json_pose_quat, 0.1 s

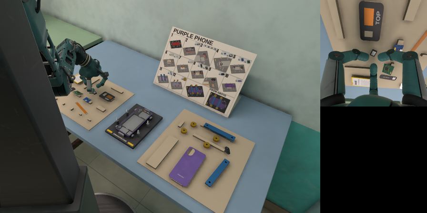R 488 -30 27, 1 -1 -100, -44 90 -1, 23, tips 0 -21 136, 17 10 136, -17 10 136. Base. Camera -377 -244 719, 73 -10 -68, -8 -100 6
{"arm": {"position": [0.488, -0.030, 0.027], "rotation": [0.006, -0.225, 0.974, -0.004], "gripper": 0.023, "thumb": [0.000, -0.021, 0.136], "index": [0.017, 0.010, 0.136], "middle": [-0.017, 0.010, 0.136]}, "base": [0.000, 0.000, 0.000]}

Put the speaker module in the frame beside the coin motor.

{"arm": {"position": [0.488, -0.028, 0.027], "rotation": [0.002, -0.255, 0.967, 0.000], "gripper": 0.025, "thumb": [0.000, -0.021, 0.137], "index": [0.018, 0.010, 0.137], "middle": [-0.018, 0.010, 0.137]}}
